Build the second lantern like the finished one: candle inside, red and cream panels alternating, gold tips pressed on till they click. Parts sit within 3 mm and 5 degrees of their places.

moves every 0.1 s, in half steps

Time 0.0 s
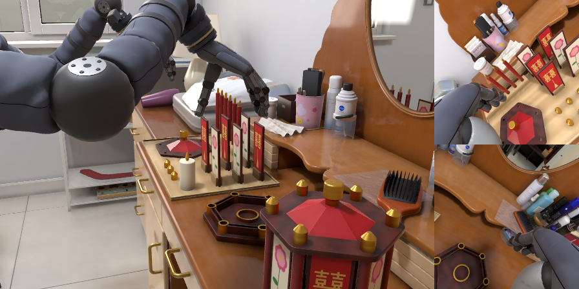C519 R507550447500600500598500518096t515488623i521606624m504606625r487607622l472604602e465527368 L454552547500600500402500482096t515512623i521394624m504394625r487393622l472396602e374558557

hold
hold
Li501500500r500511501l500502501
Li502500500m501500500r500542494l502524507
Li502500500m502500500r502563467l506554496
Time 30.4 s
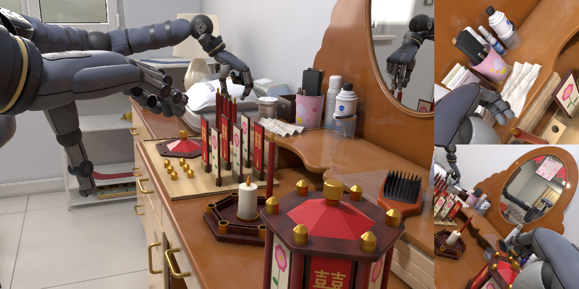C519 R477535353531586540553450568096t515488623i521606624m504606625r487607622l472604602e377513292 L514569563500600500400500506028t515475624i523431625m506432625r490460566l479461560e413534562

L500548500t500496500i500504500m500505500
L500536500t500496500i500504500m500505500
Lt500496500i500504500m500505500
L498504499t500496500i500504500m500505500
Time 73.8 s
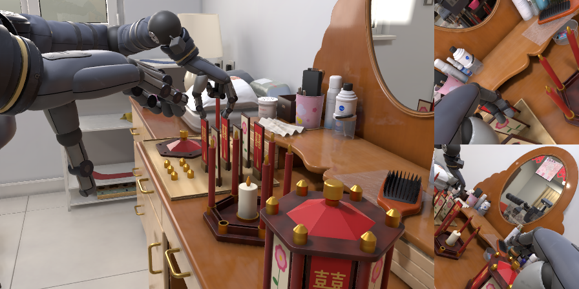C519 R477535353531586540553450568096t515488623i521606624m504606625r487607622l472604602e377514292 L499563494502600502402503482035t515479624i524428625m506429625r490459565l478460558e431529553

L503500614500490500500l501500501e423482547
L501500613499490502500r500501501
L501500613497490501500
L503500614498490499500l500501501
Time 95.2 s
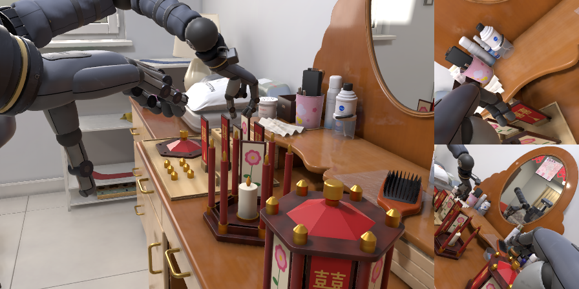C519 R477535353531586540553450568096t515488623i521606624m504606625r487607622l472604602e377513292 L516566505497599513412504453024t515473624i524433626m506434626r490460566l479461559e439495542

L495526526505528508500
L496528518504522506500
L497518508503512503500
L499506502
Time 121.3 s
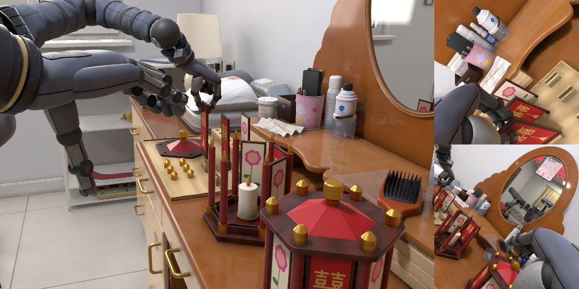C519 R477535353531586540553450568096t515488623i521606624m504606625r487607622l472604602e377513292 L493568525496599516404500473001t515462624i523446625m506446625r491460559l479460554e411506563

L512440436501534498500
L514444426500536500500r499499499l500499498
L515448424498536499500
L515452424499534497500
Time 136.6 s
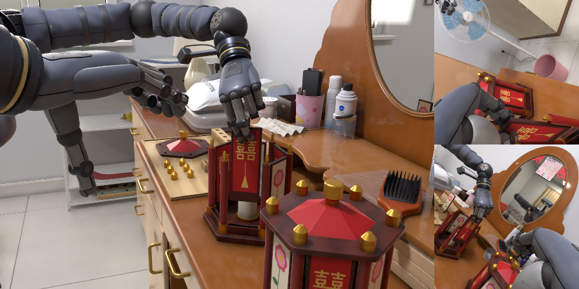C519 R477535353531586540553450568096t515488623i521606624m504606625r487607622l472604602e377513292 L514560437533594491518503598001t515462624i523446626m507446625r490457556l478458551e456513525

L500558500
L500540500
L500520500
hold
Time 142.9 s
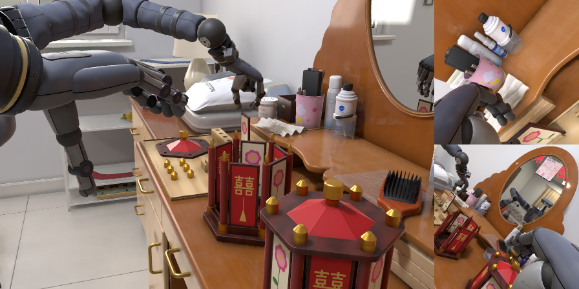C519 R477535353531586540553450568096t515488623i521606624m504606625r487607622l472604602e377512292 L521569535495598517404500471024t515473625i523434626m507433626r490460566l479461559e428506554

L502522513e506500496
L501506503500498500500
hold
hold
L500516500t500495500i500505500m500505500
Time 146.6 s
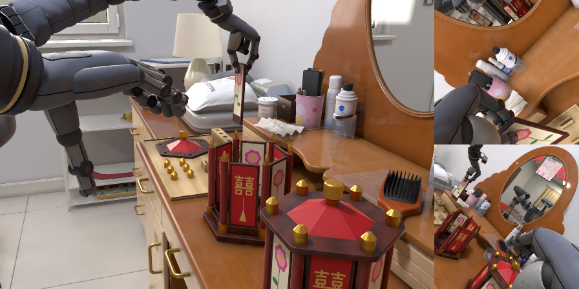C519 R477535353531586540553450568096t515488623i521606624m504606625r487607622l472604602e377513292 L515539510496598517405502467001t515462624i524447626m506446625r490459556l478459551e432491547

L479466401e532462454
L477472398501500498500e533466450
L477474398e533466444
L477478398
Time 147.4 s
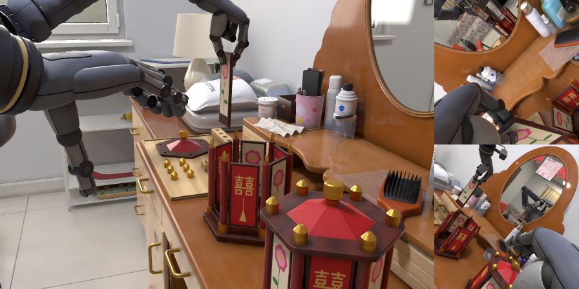C519 R477535353531587540553450568096t515488623i521606624m504606625r487607622l472604602e377513292 L506528466497598518406503466001t515462624i524447626m506446625r490457556l478458551e446477521

L478492403
L481508412
L489522443
L496530477
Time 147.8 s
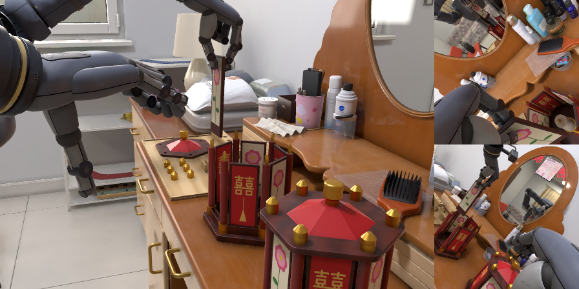C519 R477535353531586540553450568096t515488623i521606624m504606625r487607622l472604602e377513292 L502528448497598518406503466001t515462624i524447626m506446625r490457556l478458551e450475507

L499522497
hold
Lt503486495i497509496
hold
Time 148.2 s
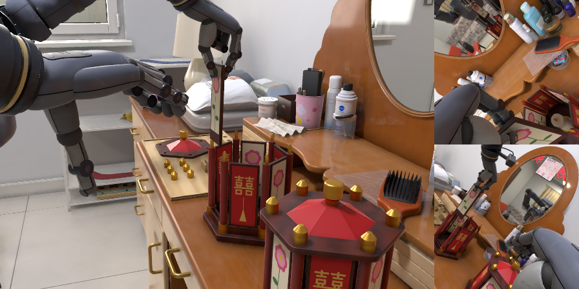C519 R477535353531586540553450568096t515488623i521606624m504606625r487607622l472604602e377513292 L502531448497598518406503466001t515462624i524447626m506446625r490457556l478458551e451476507

L500502500501500498500
L500516500506500496500
L501536498512502496500
L501560498510502497500e515514482
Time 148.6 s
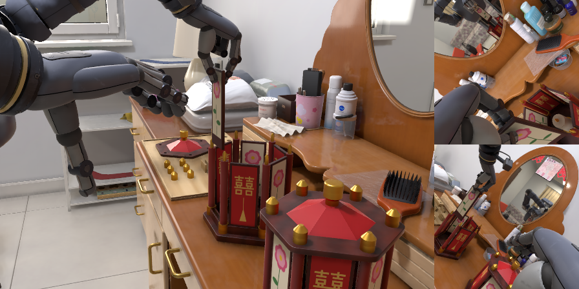C519 R477535353531586540553450568096t515488623i521606624m504606625r487607622l472604602e377513292 L502534448499598521406506466001t515462624i523447626m506446624r490457556l478458551e452477505

L501578498e517524489
L500588500
L499590502
L499590502
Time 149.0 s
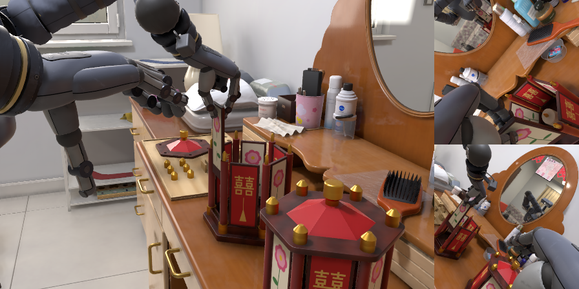C519 R477535353531586540553450568096t515488623i521606624m504606625r487607622l472604602e377513292 L502553448500597524406508467001t515462624i523447626m506446624r490457556l478458551e457484503

L500588500e521540489
L498572499
L498550499
L500526500
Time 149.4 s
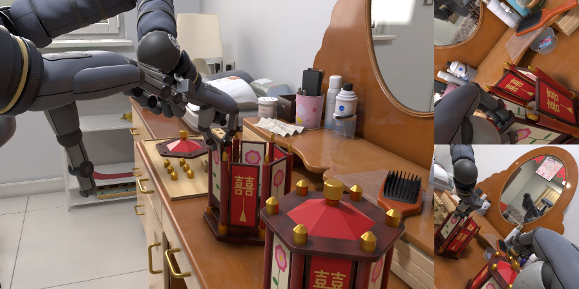C519 R477535353531586540553450568096t515488623i521606624m504606625r487607622l472604602e377512292 L502569448500597524406508467001t515462624i523447626m506446624r490457556l478458551e461492501

hold
hold
hold
L498502499500502500500
L496506501500504500500t502486495i499508497m499508496
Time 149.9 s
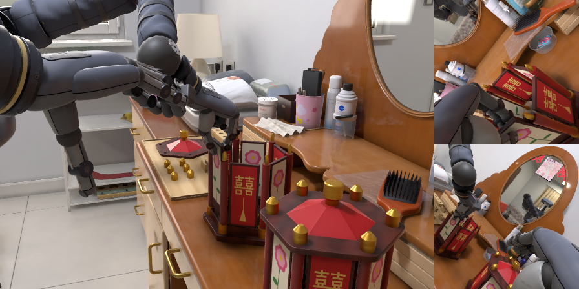C519 R477535353531586540553450568096t515488623i521606624m504606625r487607622l472604602e377513292 L502570448500597524406508468001t515462624i523447626m506446624r490457556l478458551e461493501

L496510501
L499512502
L500514500
L500512500
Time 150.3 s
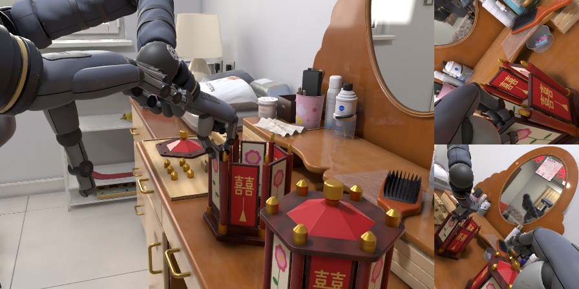C519 R477535353531586540553450568096t515488623i521606624m504606625r487607622l472604602e377513292 L501572448500597524405508469001t515462624i524447626m506446624r490457556l478458551e461494501

L500506500
L500502500
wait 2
L500500500
L500504500
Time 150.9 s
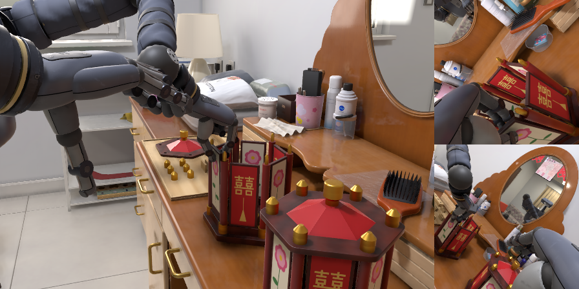C519 R477535353531586540553450568096t515488623i521606624m504606625r487607622l472604602e377513292 L501573448500597524405508469001t515462624i524447626m506446624r490457556l478458551e462495501

L502508501
L502510501499500502500
L502512501
L502512501499500502500
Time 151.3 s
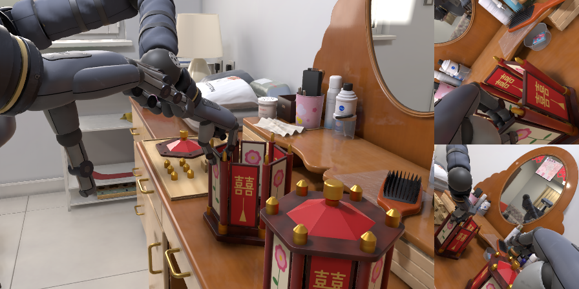C519 R477535353531586540553450568096t515488623i521606624m504606625r487607622l472604602e377513292 L502575448500597523405507469001t515462624i524447626m506446624r490457556l478458551e462496501

L502510501
hold
hold
hold
L499498502t501491497i498505498m500505497
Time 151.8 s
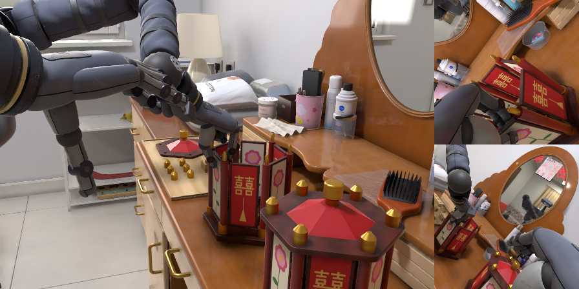C519 R477535353531586540553450568096t515488623i521606624m504606625r487607622l472604602e377513292 L502577448499597523405506469001t515462624i524447626m506446624r490457556l478458551e462497501

L499496502t500499500i500501500m500501500
L500496500t500501500i500499500m500499500
L500492500t500502500i500498500m500497500
L500476500t500503500i500496500m500496500
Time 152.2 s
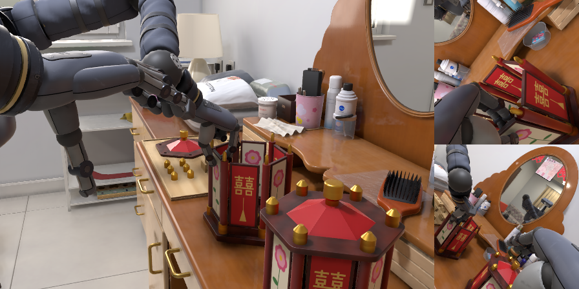C519 R477535353531586540553450568096t515488623i521606624m504606625r487607622l472604602e377513292 L502575448499597523405506469006t515465624i524445626m506444625r490457556l478458551e462497501

L500458500t500506500i500491500m500494500r500501501l500501501e490472503
L500442500t500508500i500489500m500491501r500501502l500500503e485462505
L497436501t500505500r500502506l500501504e485462507
L499444502t500503500r500501504l501502506
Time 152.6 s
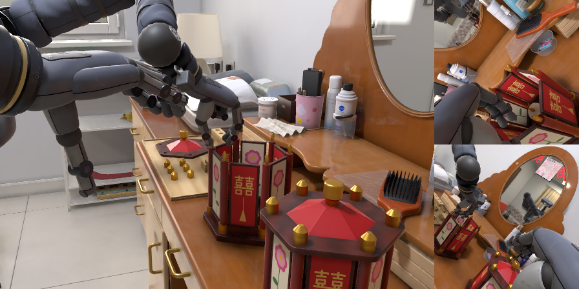C519 R477535353531586540553450568096t515488623i521606624m504606625r487607622l472604602e377513292 L502563448499597523405507469023t515472624i524434626m506435626r490459560l478459554e459490502

L500462500i499499500m500498500r500503504
L500482500r500502503l500500502
L500494500r500501503l500500502
hold
hold
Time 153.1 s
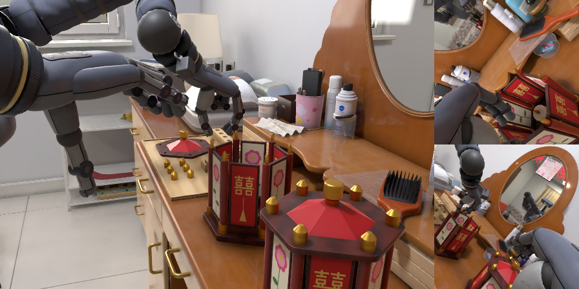C519 R477535353531586540553450568096t515488623i521606624m504606625r487607622l472604602e377512292 L502559448499597523405506469024t515473624i523433626m506434625r490461564l478460559e458487503

L495496526t500508500i500492500m500492500r500499501
L489492553497504501500t500510500i500491500m500490500r500499501
L483502583496506501500r500499501l501501500
L476518602494508500500r500500501e455504605
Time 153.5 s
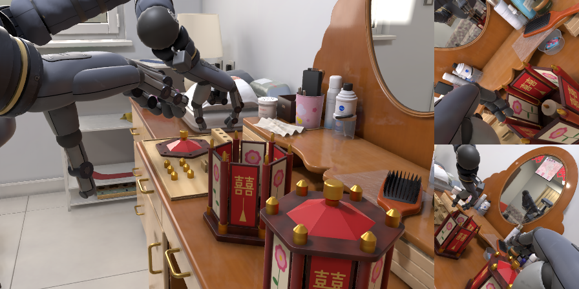C519 R477535353531586540553450568096t515488623i521606624m504606625r487607622l472604602e377512292 L501558455499598522405506471040t515480624i523426626m506426625r490460565l478460559e455487514

L475526610495510502500e444512612
L475526610495510502500e436520613
L476526608493510502500e425528611
L476526608494510500500e415532605
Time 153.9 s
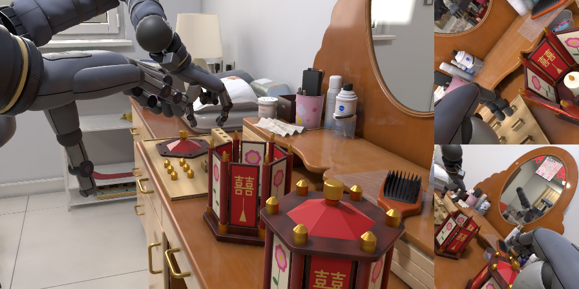C519 R477535353531586540553450568096t515488623i521606624m504606625r487607622l472604602e377513292 L495565481500599517403504478043t515482624i523424626m506424625r490460566l479461559e441491538

L475526610496510501500e405538597
L476526608495510502500e396554594
L476526608493510502500e386566584
L476526608494508500500e384568568
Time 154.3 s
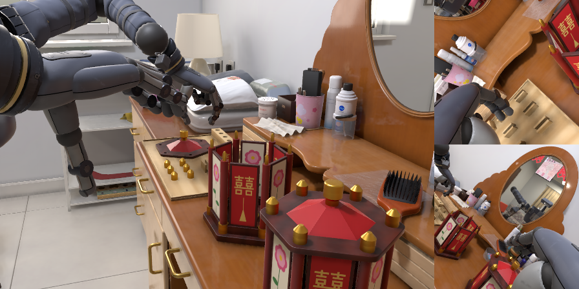C519 R477535353531586540553450568096t515488623i521606624m504606625r487607622l472604602e377513292 L490570504500599513401502486043t515483624i523424626m506424625r490460566l479461559e419502558

L475526610496508501500e380568554
L477526611496510501500
L477526611496510501500
L477526609494510500500
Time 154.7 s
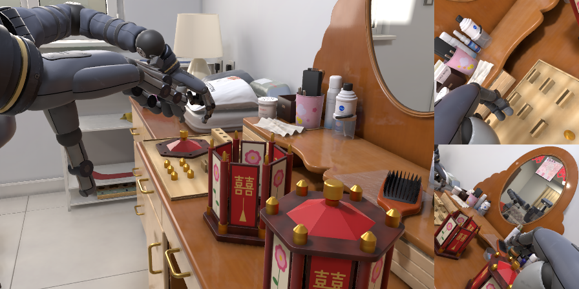C519 R477535353531586540553450568096t515488623i521606624m504606625r487607622l472604602e377513292 L485576528501600509400501492043t515483624i523424626m506424625r490460566l479461559e394515567

L476526608494510500500
L476526608496510501500
L476526608496510501500
L477528609495510502500
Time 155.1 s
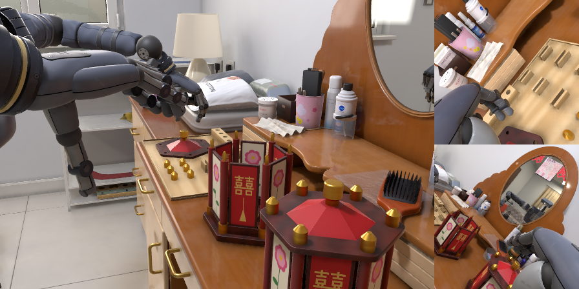C519 R477535353531586540553450568096t515488623i521606624m504606625r487607622l472604602e377513292 L479582551501600504400501500043t515483624i523424626m506424625r490460566l479461559e378523568

L477534604495510502500
L479540592496510501500
L485542565
L493540536500504500500
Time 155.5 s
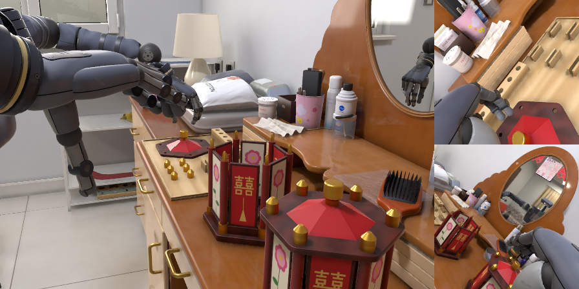C519 R477535354531586540553450568096t515488623i521606624m504606625r487607622l472604602e377513292 L475590570500600500400500505043t515483624i523424626m506424625r490460566l479461559e374524567

L498524512
L499508502
hold
hold
hold
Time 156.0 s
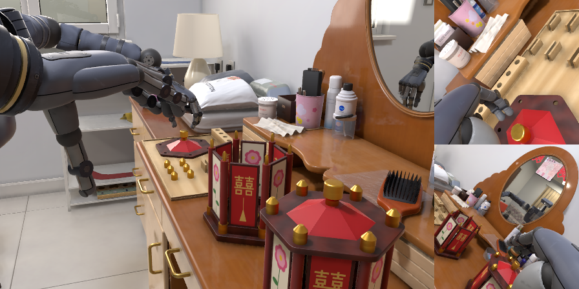C519 R477535353531586540553450568096t515488623i521606624m504606625r487607622l472604602e377513292 L475593572500600500400500507043t515483624i523424626m506424625r490460566l479461559e375523567

hold
L501514498t500498500i500502500m500501500
L499530496t500493499i500505499m500503499r500499499
L499536497t500496500m500504500r499500500
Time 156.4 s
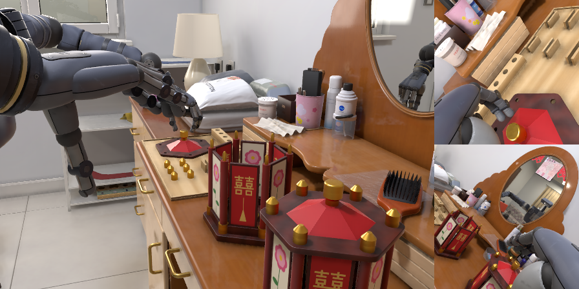C519 R477535353531586540553450568096t515488623i521606624m504606625r487607622l472604602e377513292 L475597571500600500400500507037t515479624i523428625m506426625r490460565l479461559e376523568

L500532500t500497500m500502500
L500518500t501492499i500504499m500504499r500500498l500499498
L500506500t500499500i500501500m500501500r500500501l500499500
Lt500494499i500503500m500504499r500499499l500500499
Lt499504501i500498501m500500501r500500502l500500501
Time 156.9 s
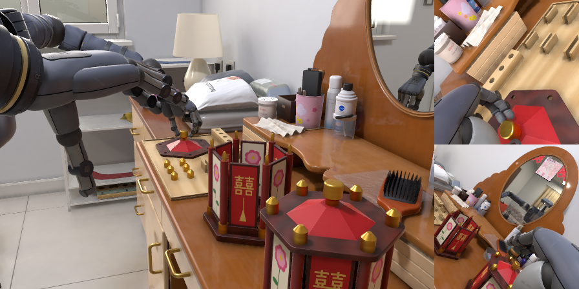C519 R477535353531586540553450568096t515488623i521606624m504606625r487607622l472604602e377513292 L475600571500600500400500507027t515473624i523431625m506430625r490460565l479461558e378523568

Lt500499501i500502501m500503501r500500501
Lt500498501i500504501m500504501
Lt500496500i500505500m500505500
Lt500495500i500507500m500506500
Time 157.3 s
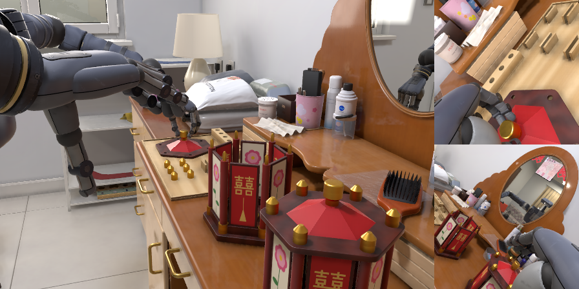C519 R477535353531586540553450568096t515488623i521606624m504606625r487607622l472604602e377513292 L475600571500600500400500507024t515473625i523434626m506434626r490460566l479461559e378523568

Lt499500500i500507500m500506500
Li500502500m500506500
Lt500495499i500503499m500502499
Lt501486497i499505498m500503498r500500498l500500499
Lt502481495i499508498m500505497r500500497l501500497
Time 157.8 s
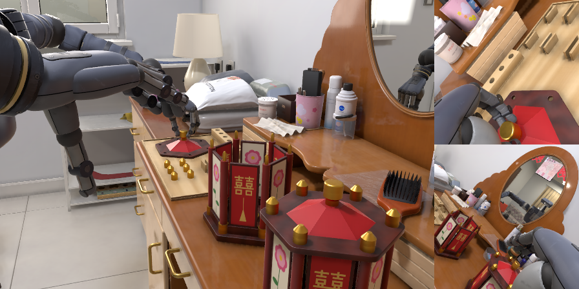C519 R477535353531586540553450568096t515488623i521606624m504606625r487607622l472604602e377513292 L475600571500600500400500507020t515472625i524438626m506438626r490460566l478461559e378523568

Lt502485496i499506498m500505498r500500497
L500496500i499507498r500500497l501499497
L501474498r500500497
L503446492m499506497r500500497l500500498
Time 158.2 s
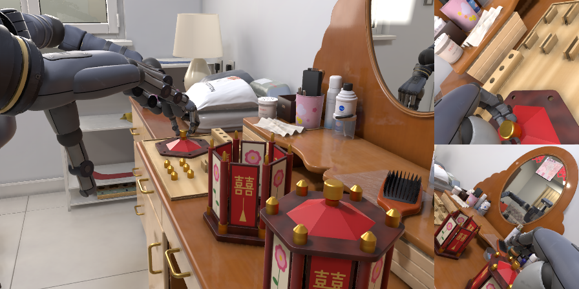C519 R477535353531586540553450568096t515488623i521606624m504606625r487607622l472604602e377513292 L475599571500600500400500507018t515471625i524438626m507437626r490460562l479460555e377523568

L508418479t502484495i498509497r500500497l500500498
L513406464m499507497l500500498
L522408444t502482494i498510496r500499497l500499498
L525420430l500499498
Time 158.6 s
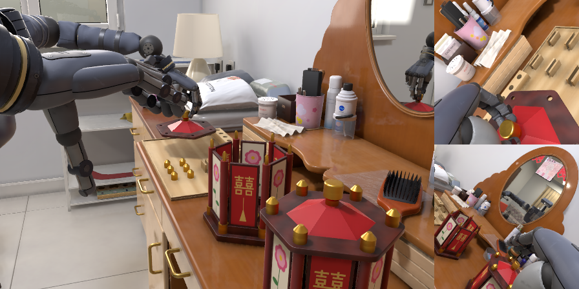C519 R477535353531586540553450568096t515488623i521606624m504606625r487607622l472604602e377513292 L478580564500600500400500506018t515471624i524437626m506438625r490460558l479460553e375523567

L531432420
L534442412r500499499l500499499
L534450406
L535456404
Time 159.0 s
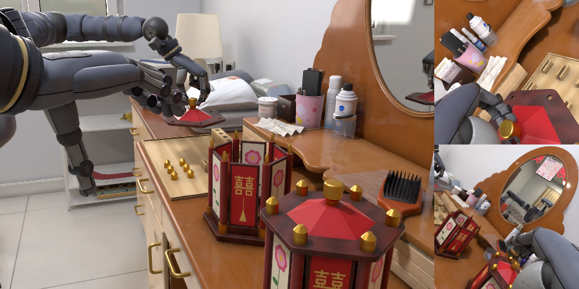C519 R477535353531586540553450568096t515488623i521606624m504606625r487607622l472604602e377513292 L485568545500600501400500506018t515470624i524437626m506438625r490459557l478458551e383520568

L536462402t501483495r499499499
L536466400
L536468400e577462488
L538470401
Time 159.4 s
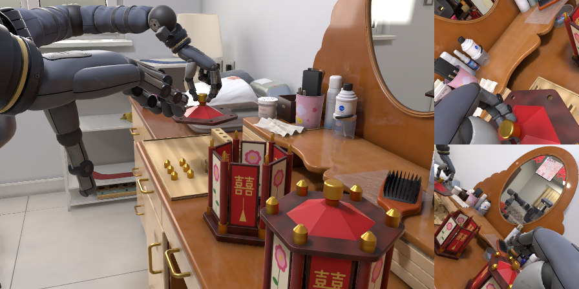C519 R477535353531586540553450568096t515488623i521606624m504606625r487607622l472604602e377513292 L492560524500600500400500507018t515470624i524437625m506438625r490458556l478458551e398513567

L536468400
L536470400
L536470402
L536470402498500499500
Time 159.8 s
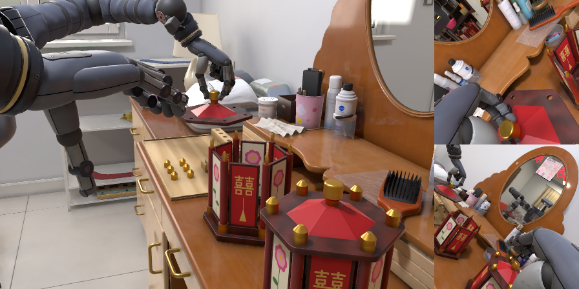C519 R477535353531586540553450568096t515488623i521606624m504606625r487607622l472604602e377513292 L500554503500600501400500507018t515470624i524437625m506438625r490458556l478458551e417506560

L536470400e580460450
L536468400
L536468400
L536470400
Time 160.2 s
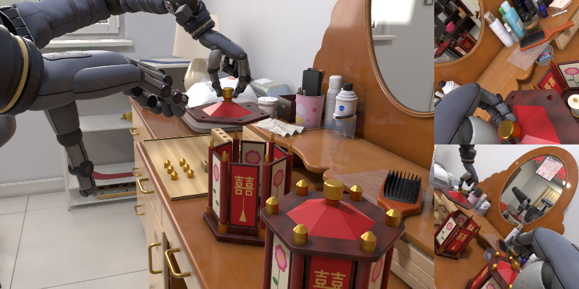C519 R477535353531586540553450568096t515488623i521606624m504606625r487607622l472604602e377513292 L508548481500600500400500506018t515470624i524437625m506438625r490458556l478458551e434498548

L536474400e569470423
L536482400e564472419
L533502408e558488421
L529524419e551504431
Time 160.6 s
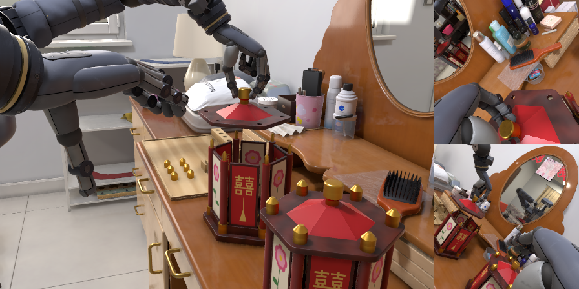C519 R477535353531586540553450568096t515488623i521606624m504606625r487607622l472604602e377513292 L516545460500600500400500507018t515470624i524437625m506438625r490458556l478458551e448493531

L518536451
L508536484
L500522500
hold
